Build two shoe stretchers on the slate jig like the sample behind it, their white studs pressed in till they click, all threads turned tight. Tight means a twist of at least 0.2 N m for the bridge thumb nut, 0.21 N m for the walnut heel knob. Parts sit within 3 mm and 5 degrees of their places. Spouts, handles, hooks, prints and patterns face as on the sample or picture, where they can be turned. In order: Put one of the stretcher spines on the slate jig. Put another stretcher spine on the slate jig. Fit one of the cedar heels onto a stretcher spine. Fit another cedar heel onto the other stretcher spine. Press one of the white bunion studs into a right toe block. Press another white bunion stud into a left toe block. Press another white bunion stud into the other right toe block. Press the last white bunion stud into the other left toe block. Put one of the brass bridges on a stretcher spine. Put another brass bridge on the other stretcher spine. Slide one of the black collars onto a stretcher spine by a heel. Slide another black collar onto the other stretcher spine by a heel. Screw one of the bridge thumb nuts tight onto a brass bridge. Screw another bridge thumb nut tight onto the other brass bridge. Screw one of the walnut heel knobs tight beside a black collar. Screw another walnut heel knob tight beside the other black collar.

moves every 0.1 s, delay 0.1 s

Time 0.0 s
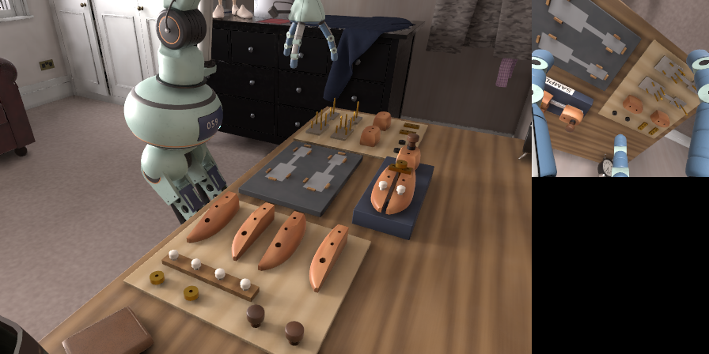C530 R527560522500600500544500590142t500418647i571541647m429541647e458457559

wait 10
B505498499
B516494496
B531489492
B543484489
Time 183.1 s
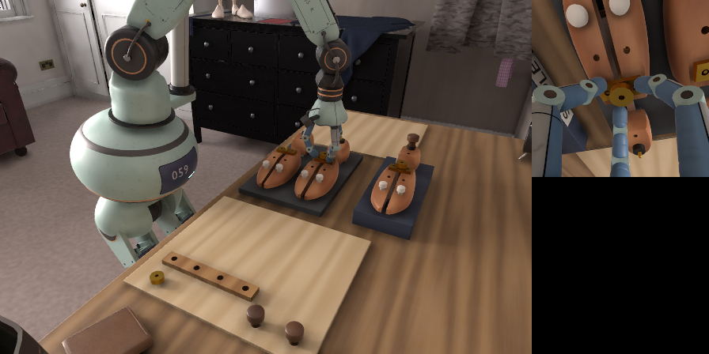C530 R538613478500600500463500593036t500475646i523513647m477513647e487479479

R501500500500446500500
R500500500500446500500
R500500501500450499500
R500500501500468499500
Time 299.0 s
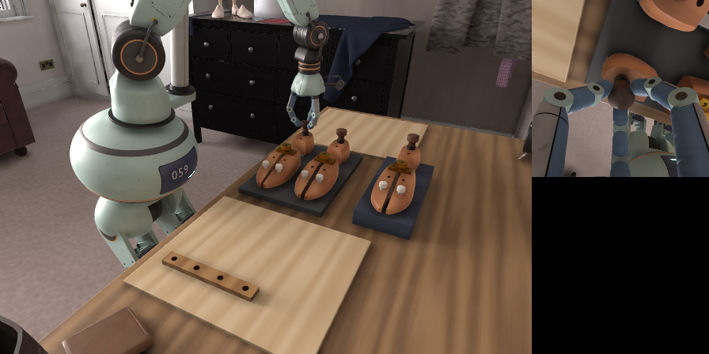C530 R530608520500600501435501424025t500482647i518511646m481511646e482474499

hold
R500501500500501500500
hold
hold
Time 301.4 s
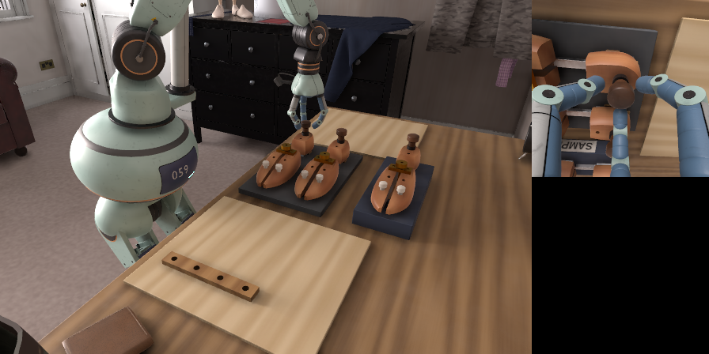C530 R529608520500600500575500566039t500472647i524514646m476514646e482474498

R501500500499449500500
R501500500500449500500
R500500500500449500500
R500499500500448500500
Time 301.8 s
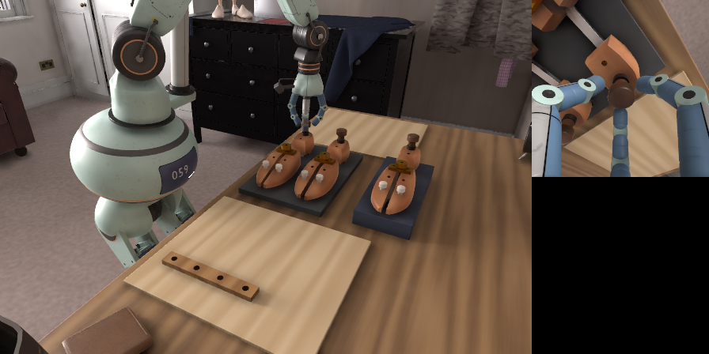C530 R530608520500600500507500600039t500472647i524514646m476514646e482474498

R500500500500449500500
R501500500500450500500
R501500500500449500500
R500500500500448500500
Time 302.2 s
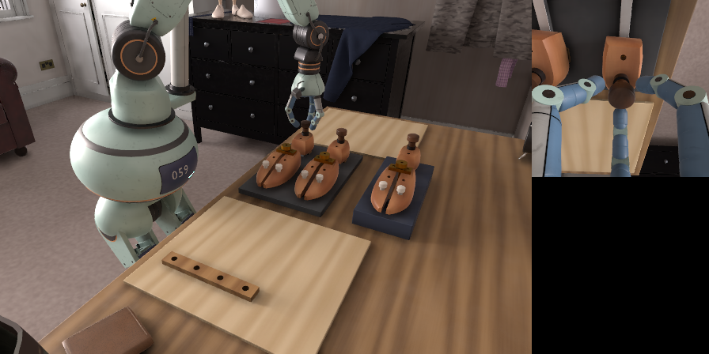C530 R530608520500600500435500576039t500472647i524514646m476514646e482474498

R500500501500449500500
R500500501500448500500
R500500500500449500500
R500500500500452500500
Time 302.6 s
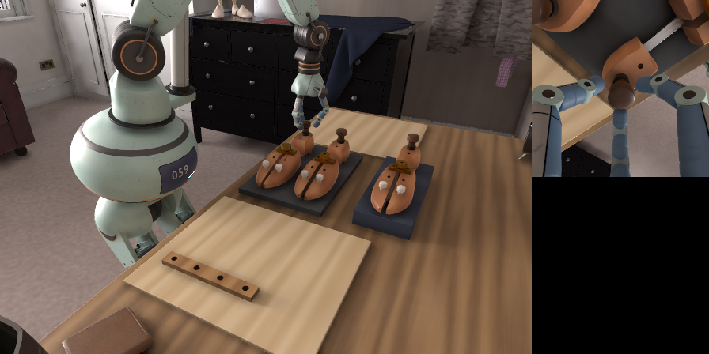C530 R530608520500600500400500508039t500472647i524514646m476514646e482474499

R500500500500471499500
R500500500500490499500
hold
hold
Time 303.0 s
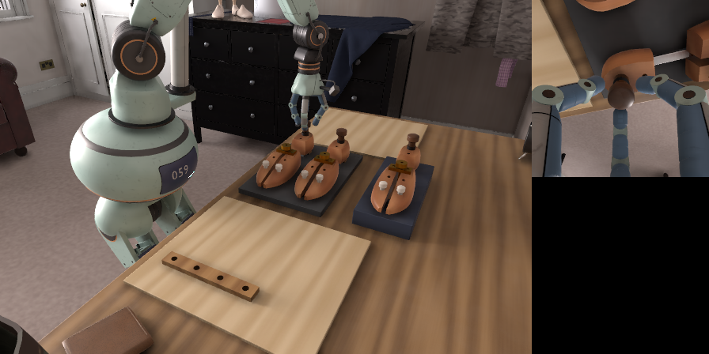C530 R530608520501600500404501472039t500472647i524514646m476514646e482474499

Rt500506500i495497500m504498500
Rt500512500i490494500m510495500
Rt500511500i490494500m509494500
Rt500503499i497498499m503498499
Rt500504497i494496496m506496496
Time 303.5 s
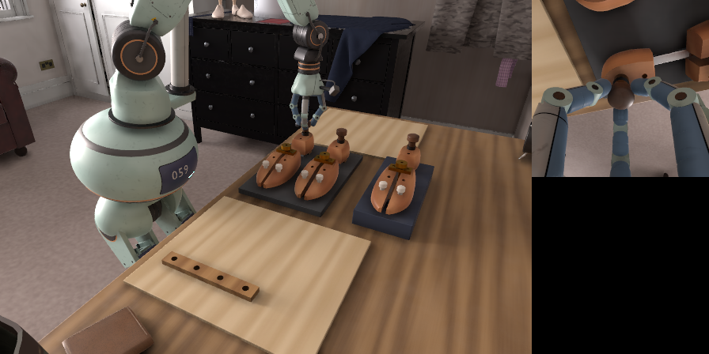C530 R530608520501600500404501472027t500480647i518511647m481511647e482474498

Rt500507496i491495495m509495495
R501500500500504500500t500505497i493496496m507496496
R501499500500523500500
R500499500500544500500m506496497
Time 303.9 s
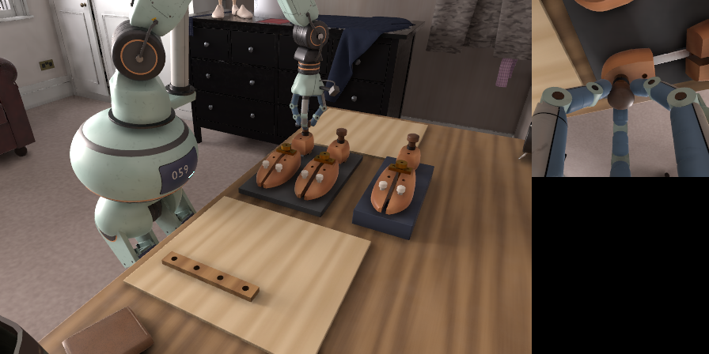C530 R530608520500600500403500474025t500481646i518510646m482511646e482474499

R500500500500553500500i493497497m506495497
R500500500500555500500t500505498i491497496m507494496
R500499500500555500500t500506498i490496496m508493496
R500499500500555500500t500507497i489496495
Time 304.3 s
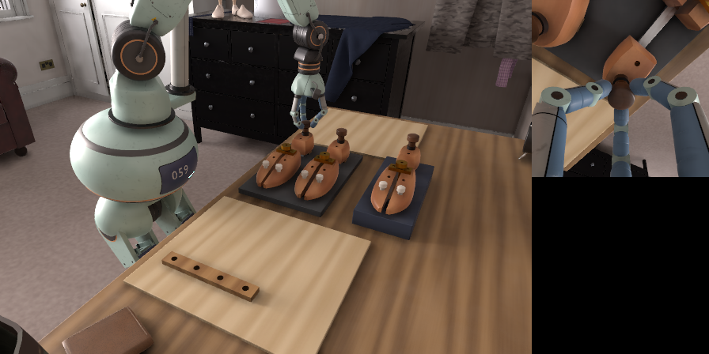C530 R530608520500600500411500546025t500481646i518510646m482512646e482474499

R500500500500555500500m509493496
R500500500500555500500
R500499500500554500500m508492496
R500499500500555500500
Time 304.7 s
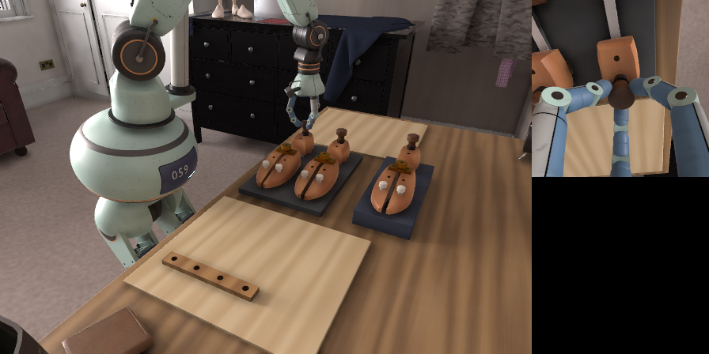C530 R530608520500600500465501594025t500481646i518510646m482511646e482474499

R500500500500554500500
R500500500500554500500
R500500500501554500500
R500500500501555500500i488497495
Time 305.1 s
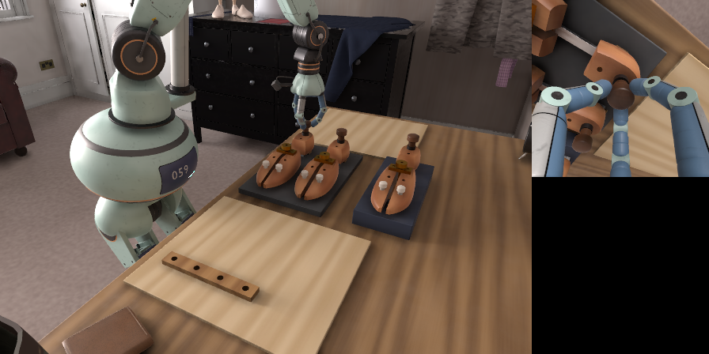C530 R529608520500600499554501584025t500481646i518510646m482511646e482474499

R500499500500555500500
R500500500500554500500
R500500500500554500500
R500500500500556500500
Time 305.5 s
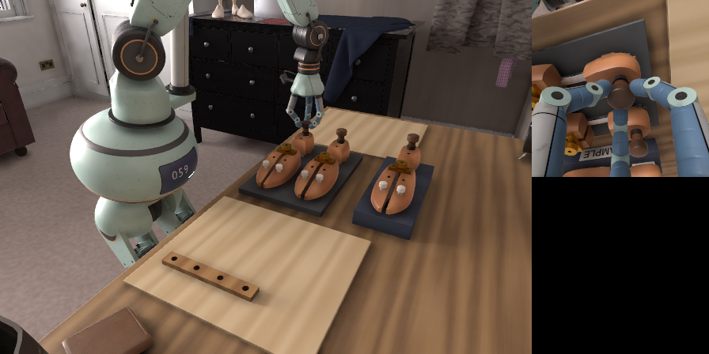C530 R529608520500600500596500527025t500481646i517510646m482511646e482474499

R500500500500555500500
R500500500500554500500
R500500500500555500500
R500499500500554500500
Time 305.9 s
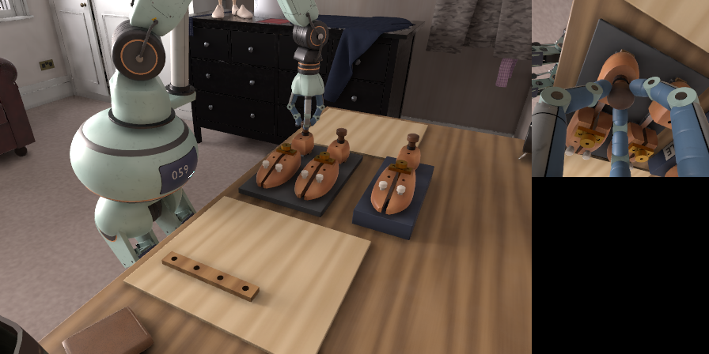C530 R529608520500600500578500437025t500481646i517510646m482510646e482475499

R500499500500555500500
R500500500500554500500
R501500500500555500500
R501499500500554500500
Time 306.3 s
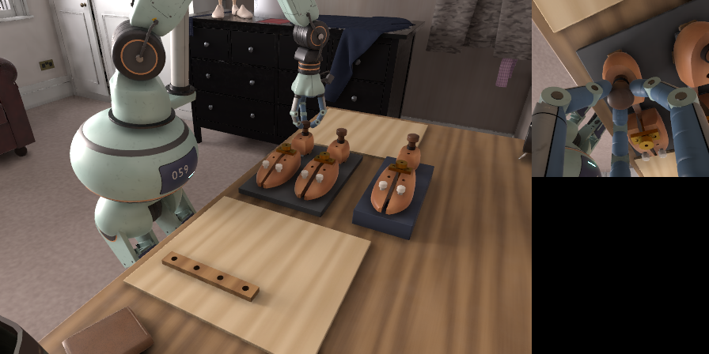C530 R530608520500600500506500400025t500481646i517510646m482511646e482475499

R500500500500555499500
R500500500500551499500
R500499500500531500500t500506498i490497496m510493495
R500499500500511500500
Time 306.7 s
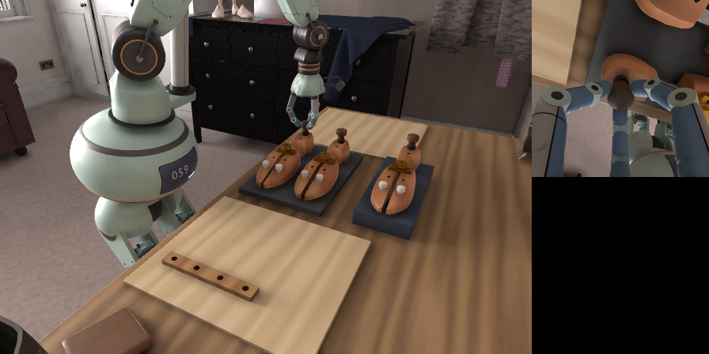C530 R530608520500600500432500427025t500481646i517510646m481511646e482475499

R500500500500502500500t500504499i493499497m507495497
Ri493498497
Rt500503499i495499498m505496498
R500500500500498500500t500501499i498499499m502499499
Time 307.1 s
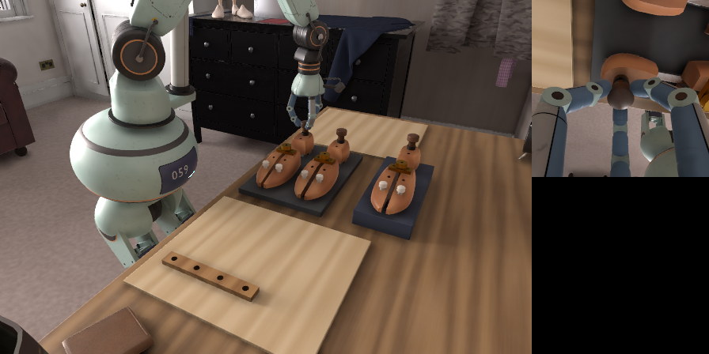C530 R530608520500600500425500434025t500480646i517511646m481511646e482475499

R500500500500493500500t500499500i501500500m499500500
R500500500500474500500t500497500i503501500m497501500
R500500501499455500500t500495500i504502500m496503500
R500500501499448500500t500494500i505503500m496503500
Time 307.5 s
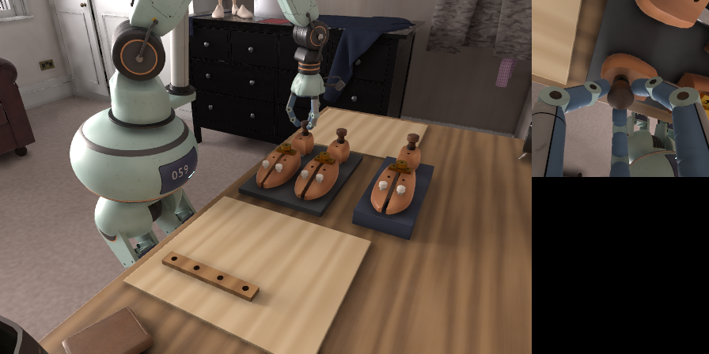C530 R530608520500600500446500416030t500478646i519512646m479511646e482474499

R500500500500446500500i504502500m498502500
R500500499500446500500
R499500500500446500500
R499500500500446500500
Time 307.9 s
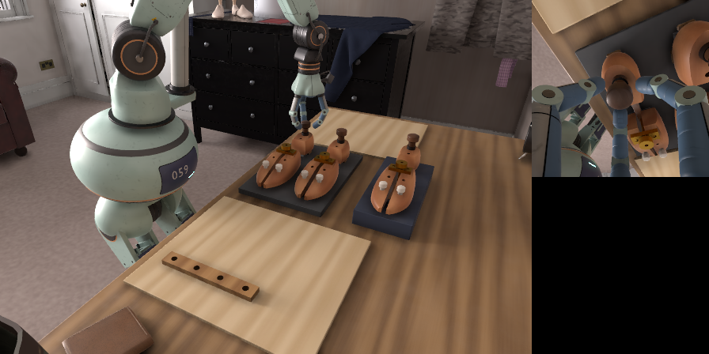C530 R530608520500600500526500403039t500473646i523514646m476514646e482475499

R500500500500446500500
R500500499500446501500
R499500499500446501500
R500500500500446500500
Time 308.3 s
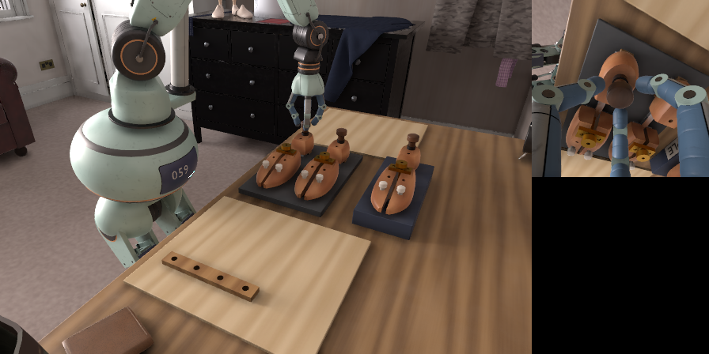C530 R529608520500600500588500453039t500473646i524514646m476514646e482474499

R500500500500446500500
R500500500500446500500
R500500500500445500500
R500500499500447500500
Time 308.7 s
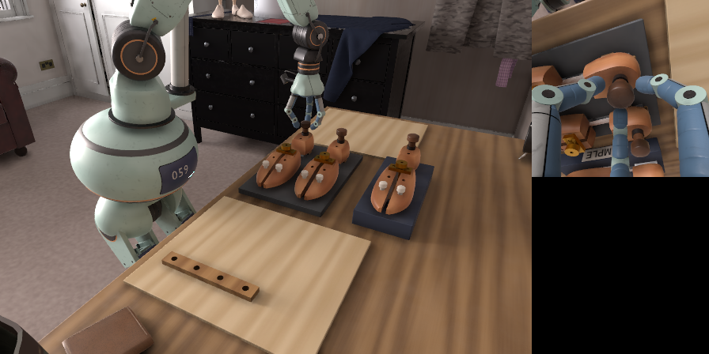C530 R529608520500600500594500534039t500473646i524514646m476514646e482474499

R500500499500447500500
R500500500500446500500
R501500500500445500500
R501500500500446500500
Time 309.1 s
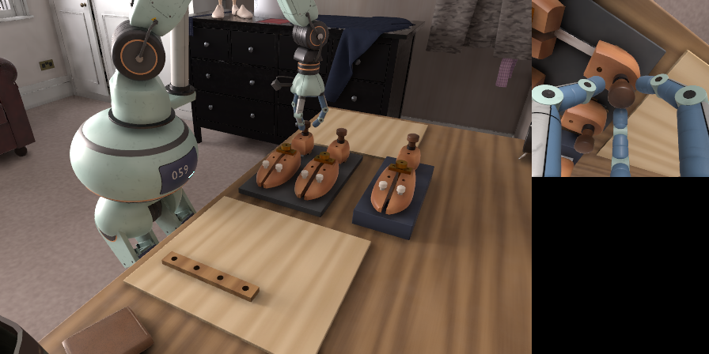C530 R529608520500600500539500592039t500473646i524514646m476514646e482474498

R500500500499446500500
R500500500499446500500
R500500500500446500500
R501500500500446500500
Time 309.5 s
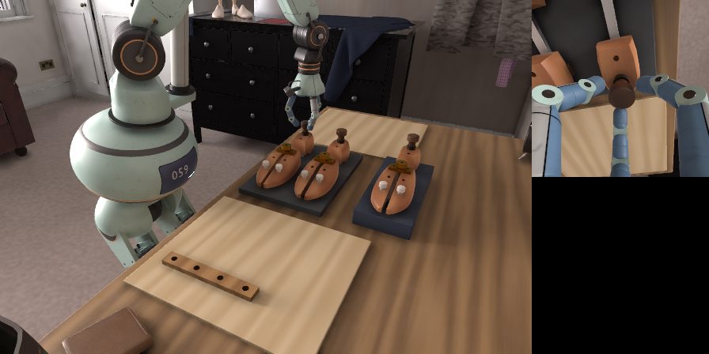C530 R530608520500600500458500591039t500473646i524514646m476514646e482474499

R501500500500446500500
R500500501500446500500
R500500501500446500500
R500500501500445500500
